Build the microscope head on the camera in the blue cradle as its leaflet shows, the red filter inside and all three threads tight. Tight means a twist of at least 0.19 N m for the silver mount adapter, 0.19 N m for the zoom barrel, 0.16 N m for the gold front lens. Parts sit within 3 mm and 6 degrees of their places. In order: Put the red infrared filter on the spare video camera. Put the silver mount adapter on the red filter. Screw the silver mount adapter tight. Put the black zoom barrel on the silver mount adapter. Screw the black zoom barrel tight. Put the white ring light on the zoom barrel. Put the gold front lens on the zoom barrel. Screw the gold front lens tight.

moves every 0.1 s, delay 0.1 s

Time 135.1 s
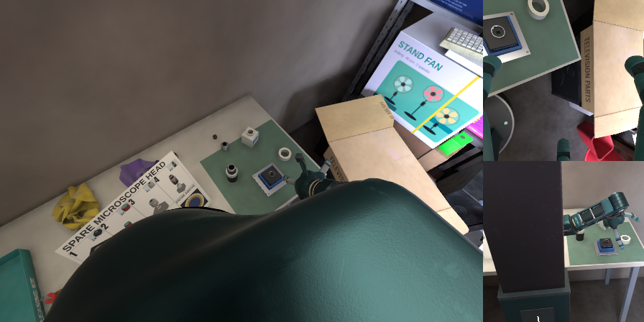C562 R559671321529583548595481476148t500416653i573542653m427542653e508644254

hold
R493497501502502502500t500506500i495497500m505497500
R482493504504504504500t500512500i490494500m510494500
R466494508506504506500t500511500i490494500m510494500
R450497512508503507500t500509500i491495500m509495500
R441500514509501508500t500506500i491495500m509495500
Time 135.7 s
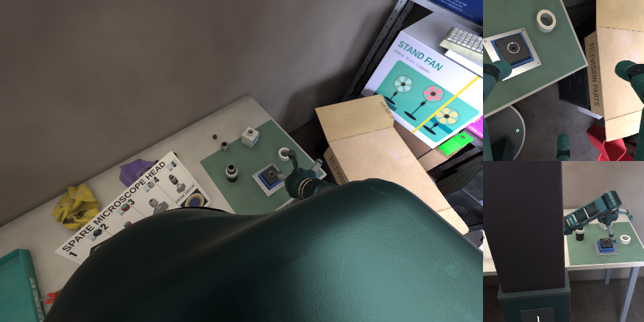C562 R548669323525581552595490470127t500428653i562536653m438536653e503645252

R439503514508498509500t500505500i491495500m509495500
R440507514507496510500t500505500i491495500m509495500
R441510515506496510500t500507500i491495500m509495500
R448511513505496509500t500508500i490494500m510494500
R457510511504496508500t500508500i490494500m510494500
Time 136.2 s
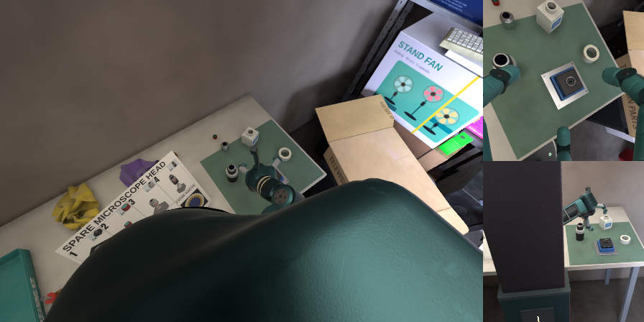C562 R516672332510577563596509473100t500438653i549528653m451528653e490645240

R472507507502497505500t500508500i490494500m510494500
R488503503t500508500i490494500m510494500
Rt500508500i489494500m511494500
R501501500t500509500i489494500m511494500
Rt500512500i495497500m505497500
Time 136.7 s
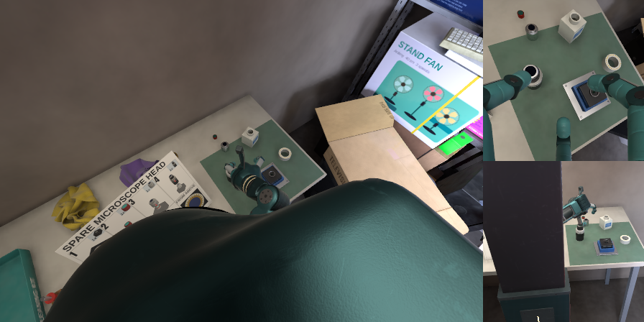C562 R506675334504576565596515476071t500449653i535520653m465520653e488645236

Rt500512500i496498500m504498500
Rt500512500
Rt500505498i490494497m510494497
Rt500502500i499499500m501499500 B503500498
Rt500502500 B512500492
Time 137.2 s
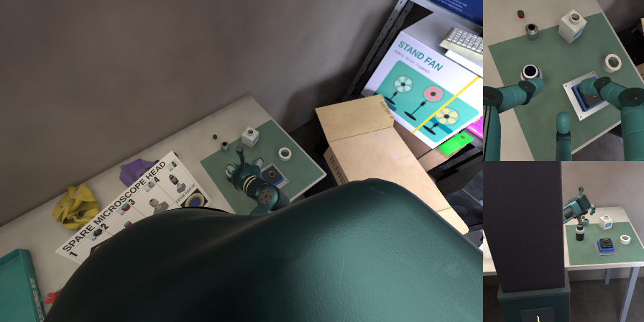C562 R506675334504576565596515476044t500466652i524514652m476514652e488645236

B526500482
R498501503i502501500m498501500 B540499472
R497502505 B550498464
B557498461
B560498460
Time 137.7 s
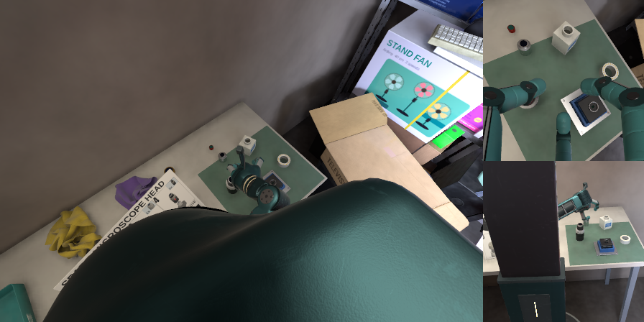C562 R506675334504576565596515476047t500468652i527516652m473516652e490645234

B560498460
B555498462
B547498468
B535499476
B521499487
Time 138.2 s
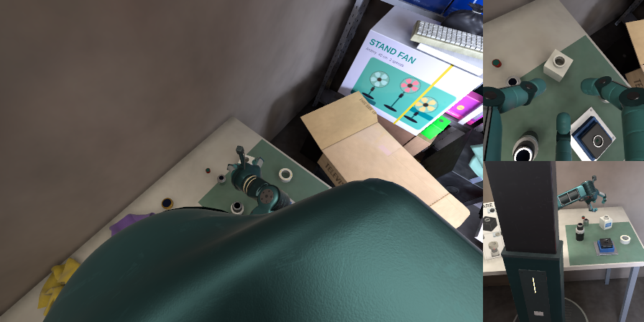C562 R506675334504576565596515476047t500468652i528516652m472516652e490645234

hold
R502498496501500501500
R502498496
hold
hold
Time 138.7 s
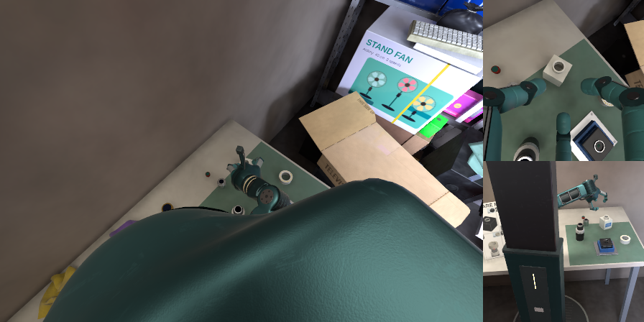C562 R505675335503576565596516476047t500468652i528516652m472516652e487645237

hold
hold
hold
hold
hold
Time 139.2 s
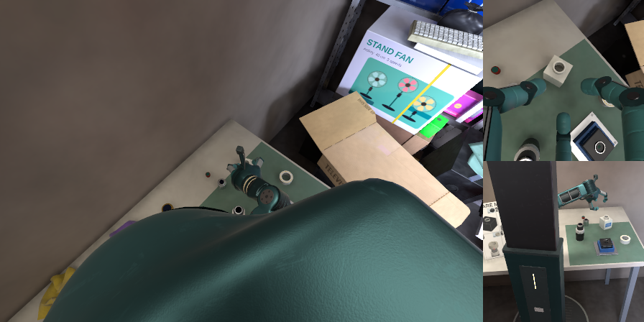C562 R506675334503576565596516476047t500468652i528516652m472516652e488645236

R489504503500499502500
R476509507500498504500
R463514511500498507500
R454519512500498509500
R451524512499498510500
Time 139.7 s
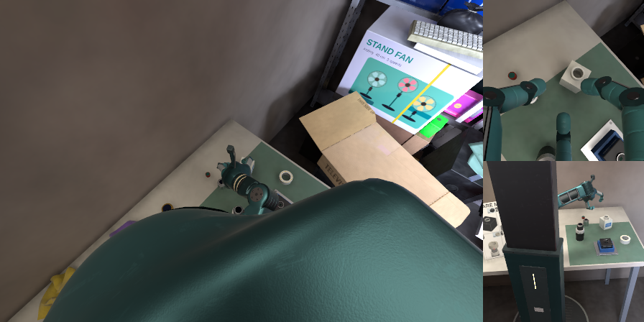C562 R494679337496576565595523479047t500468652i528516652m472516652e489645235

R452528512498499510500
R455533512497501509500
R459536511497503509500
R467537509497504509500
R476535507497505507500
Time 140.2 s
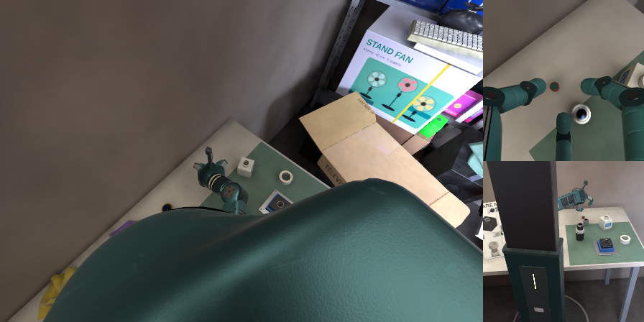C562 R469697343485578561589537475047t500468652i528516652m472516652e493645238

R486529504497506506500
R493520502498506505500
R497511501499503503500
hold
hold
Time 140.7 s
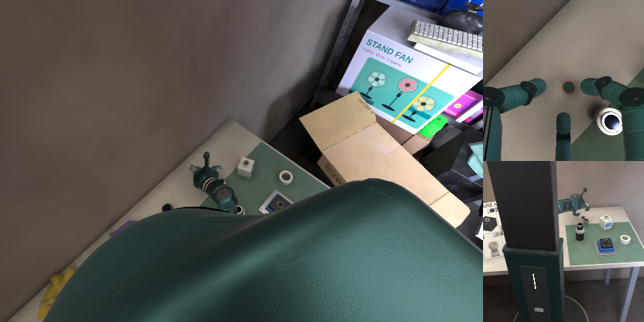C562 R464708345483579560584544466047t500468652i528516652m472516652e493646244

hold
R500499500497501500500t500502500i499500500m501499500
R500498501494501500500t500509497i489494496m511494496
R499499503490502499500t500502500i498499500m502499500
R499501504486503497500t500506498i492495497m508495497
R499504507482503496500t500516494i481489491m519489491
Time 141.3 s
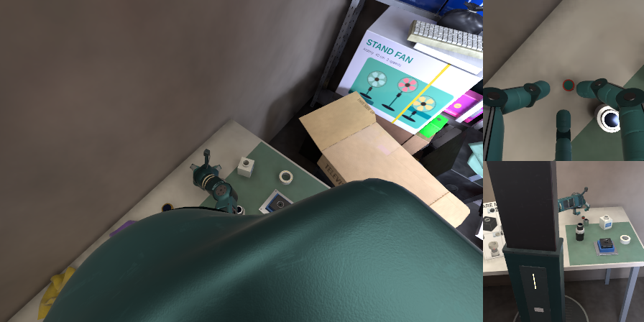C562 R464708346484583553583540461035t500474651i522513651m478513651e493646246

R499509509480505497500t500501500i498499500m502499500
R498517512480508497500t500493503i508505504m492505504
R497523513481509497500
R498519511482507497500
R498511507482505496500
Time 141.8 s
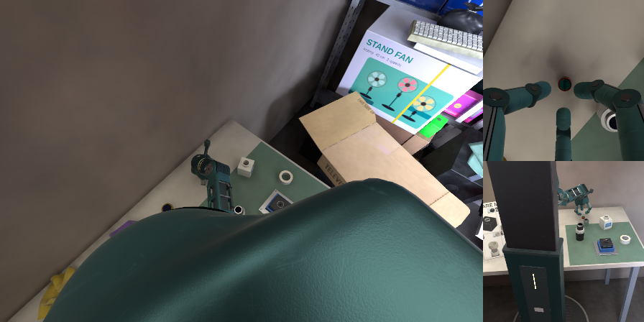C562 R463715350494597522579518442035t500473652i522512652m478512652e490643265

R499506504486503496500
R499503502491502498500
R500501501495501499500
hold
R500500500
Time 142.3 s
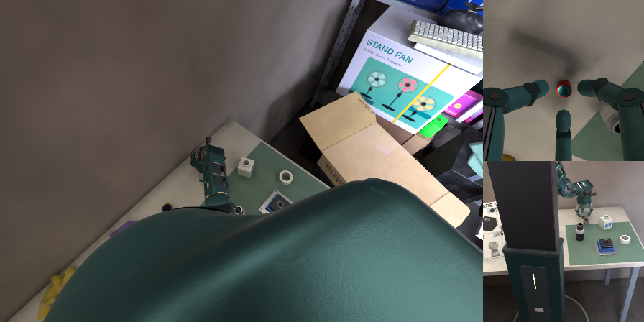C562 R463719352500600500576500435039t500472652i524514652m476514652e487638279

hold
hold
R500504500
R501509500t500502500i498499500m502499500
R501510500t500504499i496498499m504498499
R500508500t500502500i498499500m502499500
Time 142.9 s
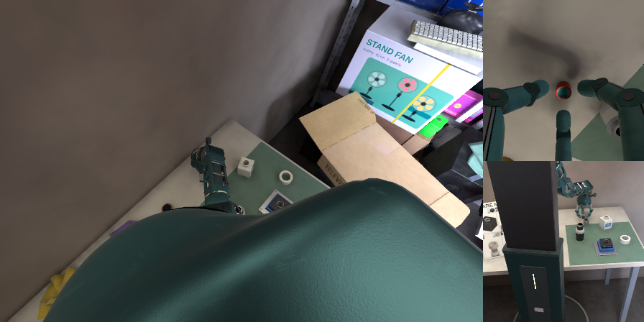C562 R463721352500600500576500435039t500472652i524514652m476514652e487637281

R500505500t500501500i499499500m501499500
R500503500t500504499i495497498m505497498
Rt500501500i499500500m501500500
Rt500503499i496498499m504498499
R500500500t500500501i501500501m500500501
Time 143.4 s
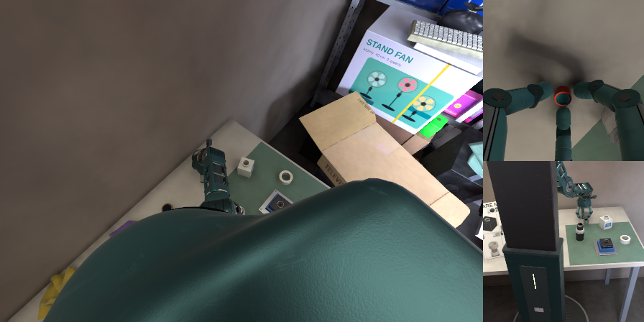C562 R463724352500600500576500435029t500477652i519511652m481511652e486637282

Rt500503501i497499501m503499501
Rt500503501m502499501
Rt500505500i496498500m504498500
Rt500505500i496497500m504497500
Rt500505500i496498500m504498500
Rt500501500i496498500m501500500
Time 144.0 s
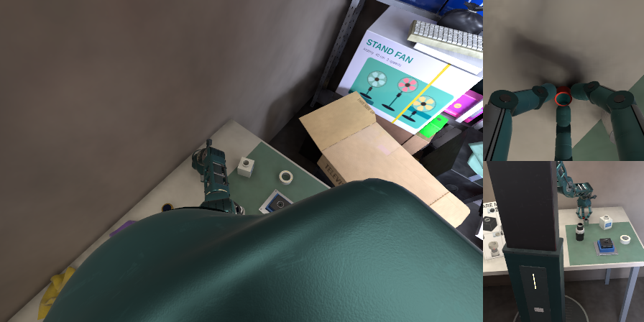C562 R463724352500600500576500435020t500482653i516509652m484509653e486637282

Rt500503498i496498498m504498498
Rt500507496i492496495m508495495
Rt500508496i491495494m510494494
Rt500506497i493496496m508495496
hold
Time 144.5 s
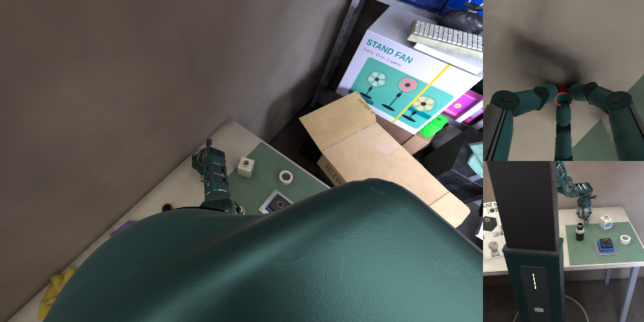C562 R463724352500600500576500435017t500483652i514508652m486508652e486637282

hold
R500491500
R500481500501500500500t500507497m508495496
R504473497505500501500i492496496
R509468494510500503500i492495496m509494495
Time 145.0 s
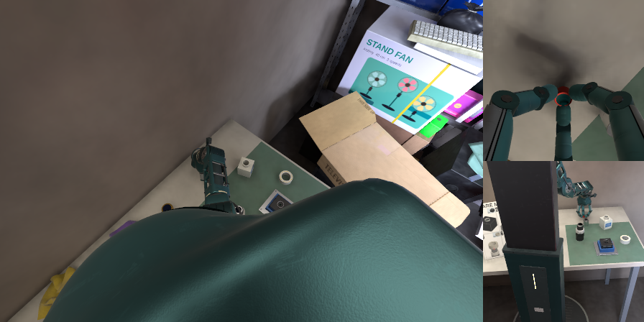C562 R463720352500600501576501435017t500483652i514508652m486508652e487638279

R516467489518501504500t500508497i491495496m510494495
R522468484524502505500i490494495
R528471481527503505500
R532473480528504504500t500508496
R535477479526505502500
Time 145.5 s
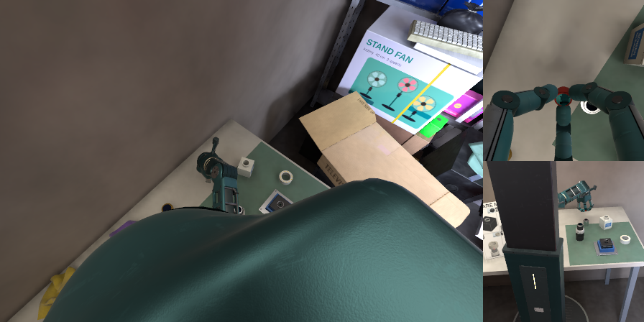C562 R472703347493593535574529439016t500483652i514508652m486508652e493645250

R538480478522507500500
R544483475515510498500
R549485473508512497500
R552491472499513496500
R552497473492514497500
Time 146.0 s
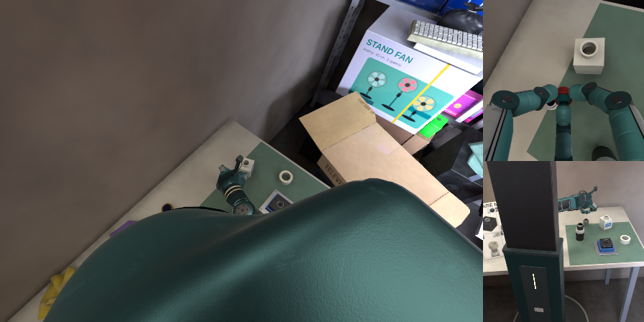C562 R491692336498577564566548443016t500483652i514508652m486508652e487643225

R547504476483513499500
R542509480476512502500
R537512484473511505500
R532515486472510507500
R527517489474508508500
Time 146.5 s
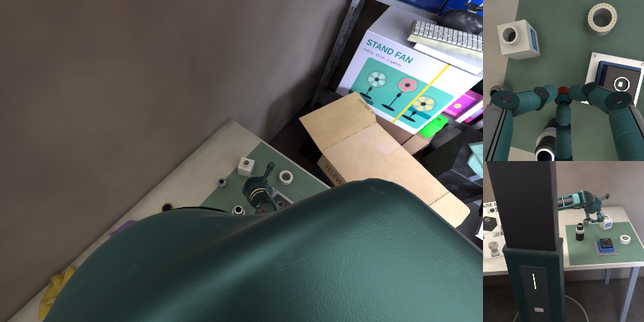C562 R518693321510593536550526418016t500483652i514508652m486508652e484644231

R521518492478506507500
R514517494485503506500
R508515496490501504500m510493495
R504509498
hold
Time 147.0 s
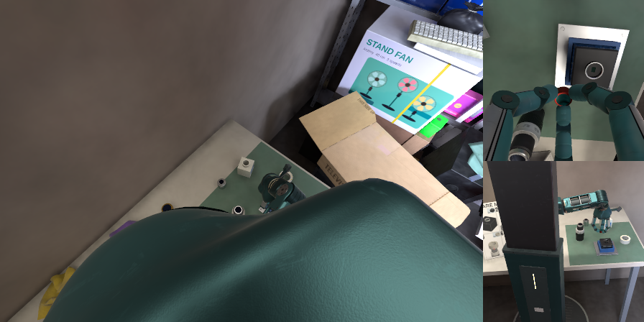C562 R527702316501600503541503409016t500483652i514508652m486508652e494646246

R500500500500500500500
hold
R501500500500501500500
R507500499500503500500
R514501497500505500500
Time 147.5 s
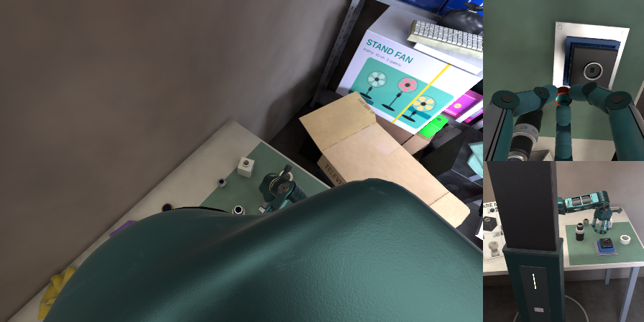C562 R528704316500600500541500409016t500483652i514508652m486508652e495646247

R520503496500507500500
R524505495500508500500
R520507496500506499500
R512508498500504499500
R505508500
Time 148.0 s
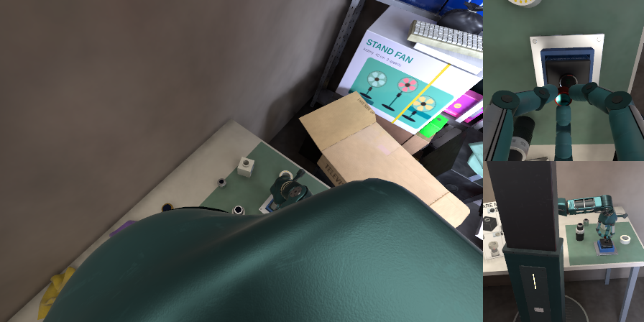C562 R538706314500600500530500404016t500483652i514508652m486508652e498645249

R501507500m510493494
R500506500
R500505500
R500504500
R500503500
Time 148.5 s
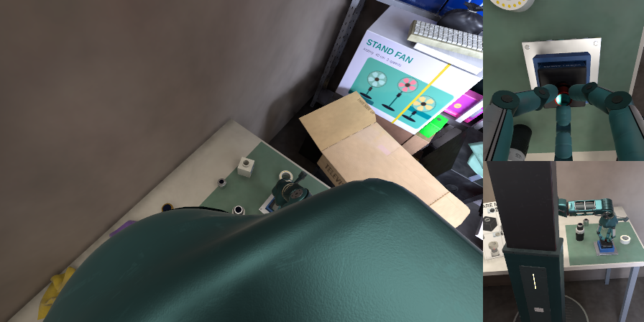C562 R539709314500600500528500404016t500483652i514508652m486508652e498645250

R500502500
R500502500
R500502500
R500502500
hold
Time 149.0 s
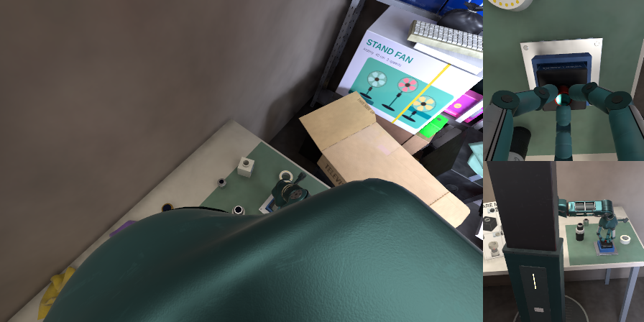C562 R539711314500600500528500404016t500483652i514508652m486508652e498645250

hold
Rt500506497i493496496m508495496
Rt500502499i497499499m503498499
Rt500499500i501500500m499500500
Rt500499500i501501500m499501500
Rt500498500i502501500m498501500
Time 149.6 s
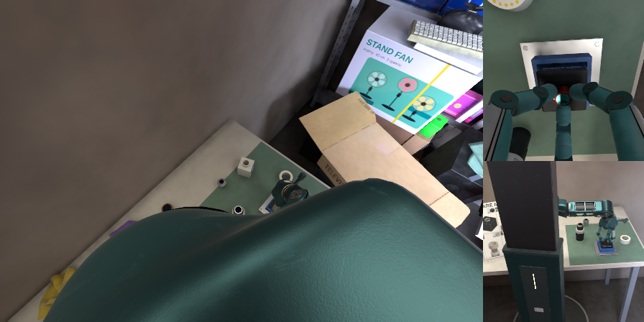C562 R539711314500600500528500404019t500482652i515509652m485509652e498645250

Rt500498500i502501500m498501500
Rt500497500i503502500m497502500
Rt500497500
Ri503501500m498501500
Rm498501500
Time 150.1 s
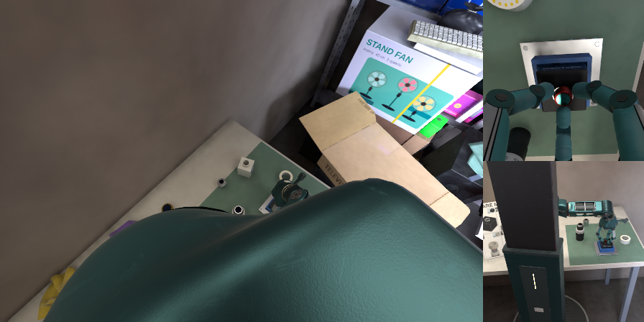C562 R539711314500600500528500404027t500478652i519511652m481511652e498645250

Rt500499500
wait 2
R499487501t500497500i503502500m497502500
R497474503503501499500t500491500i508505500m493504500
R491468511512500494500t500487500i511506500m489506500
R483469519520498489500
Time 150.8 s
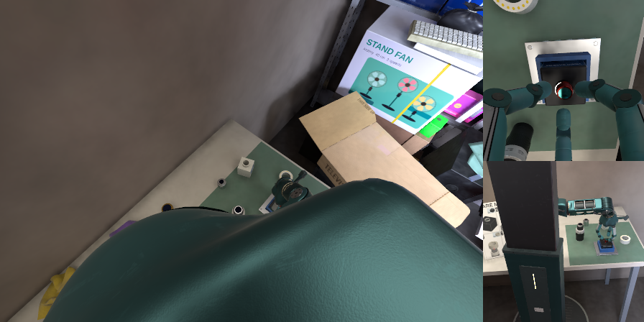C562 R539706314501600502528502404036t500473652i523513652m477513652e497645249

R476473523525497487500t500495500
R471477525527496489500
R466481528528495492500
R461485530527494495500
R455492528519493500500
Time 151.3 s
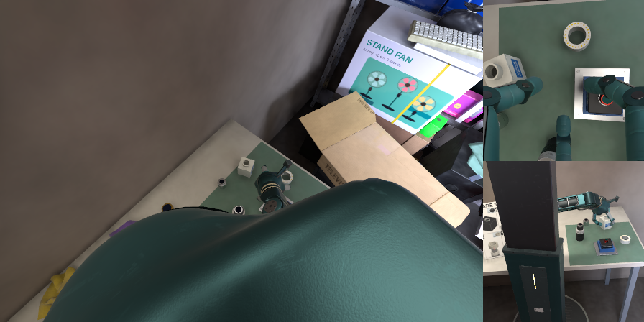C562 R526691329518587545537537414056t500464652i531518652m469518652e486645233

R450498526509492505500
R450503521500492507500
R454508515492493508500
R460511509486495507500
R466512506482496505500
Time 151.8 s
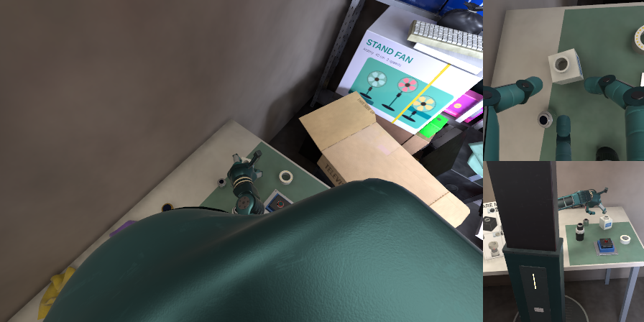C562 R501691341505582556543549424056t500464652i531518652m469518652e490645231

R469516503477497503500
R471519501474498502500
R474520499475499501500
R478521498477500500500
R485519497483501499500
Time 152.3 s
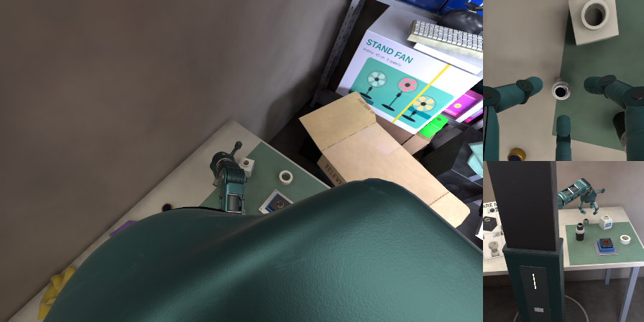C562 R485699341499597523545521413056t500464652i531518652m469518652e493646249

R491516497489501499500
R496510498495501500500
hold
hold
hold
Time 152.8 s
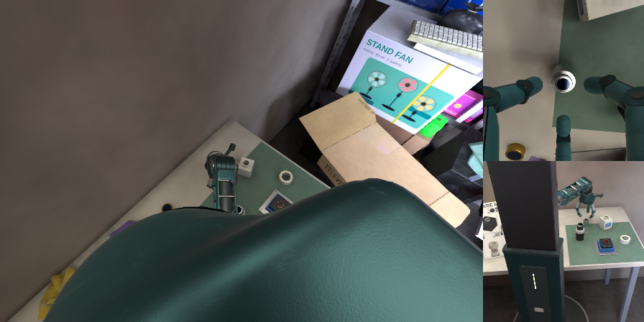C562 R479707340500600500544500410056t500464652i531518652m469518652e492644258

R500515500
R500528500t500502500i499499500m502499500
R500526500t500503499i496498499m504498499
R500518501t500502500i499499500m501499500
R500513500i499499500m501500500
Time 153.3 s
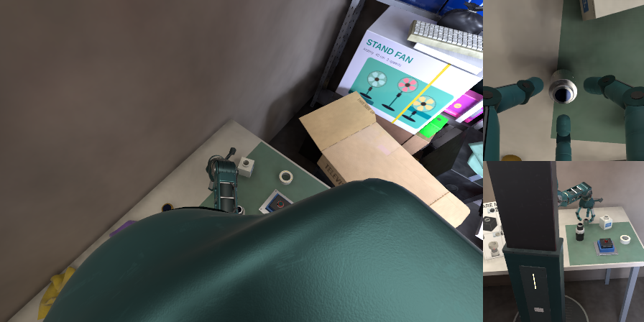C562 R479716339500600500544500410053t500465652i530517652m470517652e492644259

R500509500t500504499i495497499m505497499
R500506500t500499500i501500500m499500500
R500504500t500503499i496498499m504498499
Rt500500501i501500501m500500501
Rt500501500i498499500m502499500
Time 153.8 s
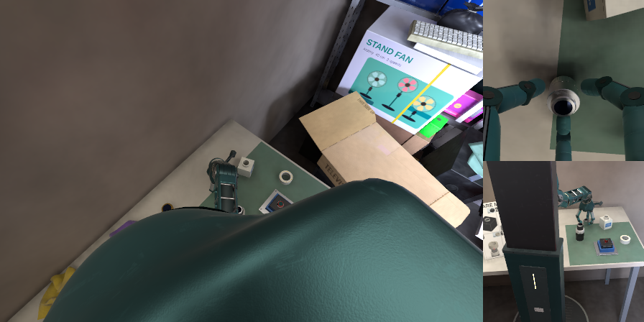C562 R479721340500600500544500410048t500467652i527516652m472516652e492644261

Rt500505499i493496498m507496498
Rt500503501i497498501m503498501
Rt500503501i498499501m502499501
Rt500503501i503502501m497502501
Rt500505500
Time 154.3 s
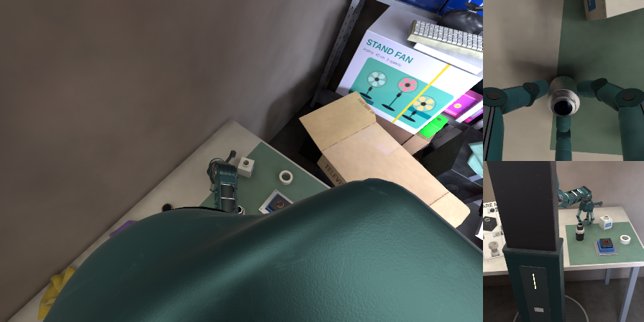C562 R479721340500600500544500410038t500471652i523513652m476514652e492644261

Rt500505500i502501500
Rt500505500
Rt500505500
Rt500505500
Rt500502499i498499500m502499500
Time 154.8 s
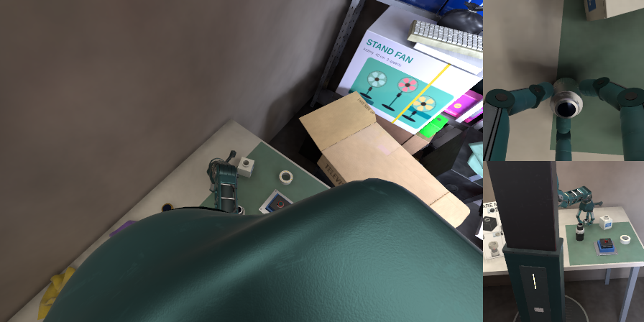C562 R479721340500600500544500410037t500478653i525515652m474515652e492644261

Rt500505498i493496498m507496498
Rt500508496i488493496m512493496
hold
hold
Rt500503499i495497498m505497498
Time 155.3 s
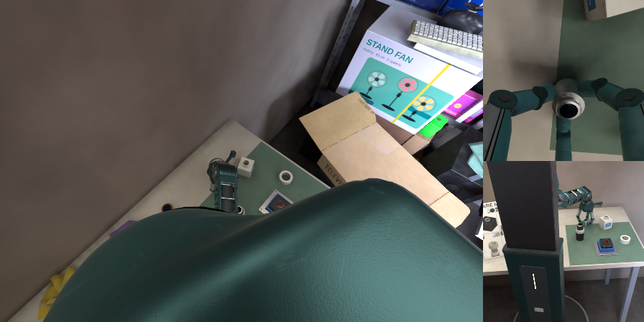C562 R479721340500600500544500410032t500482652i523513652m476514652e492644261

Rt500499500i501500500m499500500
hold
Rt500498500i501501500m499501500
Rt500498500i502501500m498501500
Rt500497500i503501500m497501500
Rt500487500i507504500m493504500
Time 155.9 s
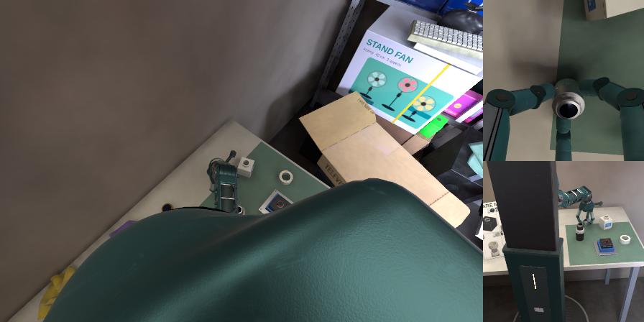C562 R479721340500600500544500410038t500479652i526515652m474515652e492644261

Rt500486500i508504500m493504500
Ri505503500m495503500
Rt500495500i501500500m499500500
R500500498t500503500i496498500m504498500
R502500495
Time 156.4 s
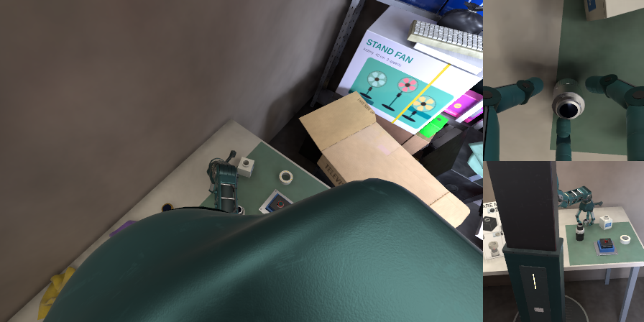C562 R479721340500600500544500410057t500464652i532519652m467519652e492644261

R502500494i496498500m504498500
Rt500504500i496498500m504498500
Rt500504500i496498500m504498500
Rt500504500i496498500m504498500
Rt500504500i496498500m504498500
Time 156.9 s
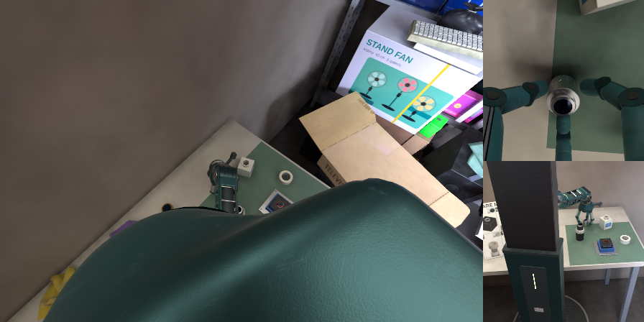C562 R480721338500600500544500410043t500472652i526515652m473515652e492644259

Rt500504500i496498500m504498500
Rt500504500i496498500m504498500
Rt500499500i500500501m504498500
Ri501500500m504498500
Rt500503499i496498498m502499499
Rt500507498i491495496m506496497
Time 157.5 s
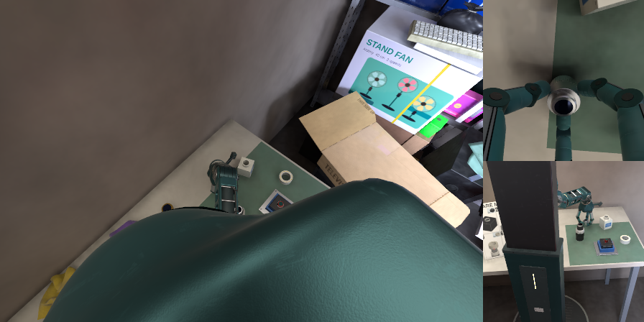C562 R480721338500600500544500410036t500473652i524514653m479512653e492644259

Rt500508498m507496497
Rt500506498m507496497
Ri492495497
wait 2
R501489500t500509497i488493495m511494495
R501478499501499500500t500510496i486492494m512493494
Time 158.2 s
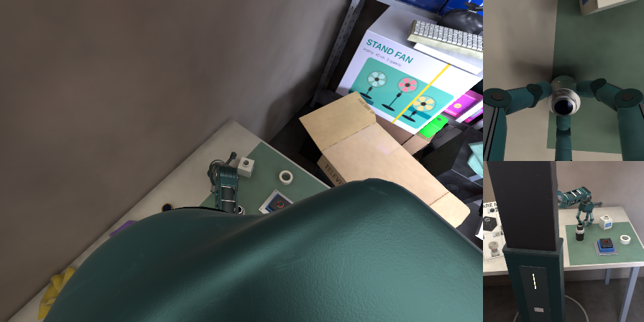C562 R480721338500600500544500410033t500475652i522513652m479512652e492644259

R505467496507494500500t500511496
R511462493514489500500i485492494m513493494
R517463489520488500500t500513495i483491493m515492493
R521467486524488499500t500514494i481490491m517491492
R523471485524490496500t500515493i480490490m518490491
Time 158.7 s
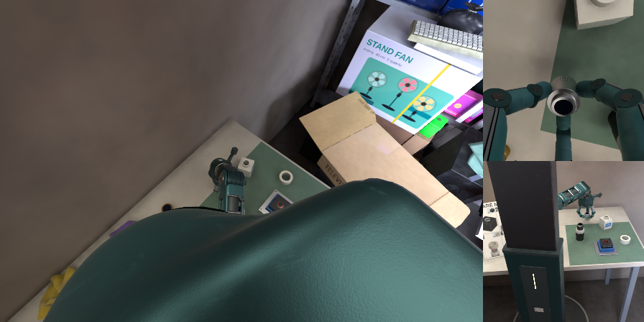C562 R483706336499599515553513416032t500476652i522513652m480512652e493646244

R525475486522492494500i480490490
R529477484519492491500i480490490
R535478481515492488500
R543481478507492484500
R549486476498492482500
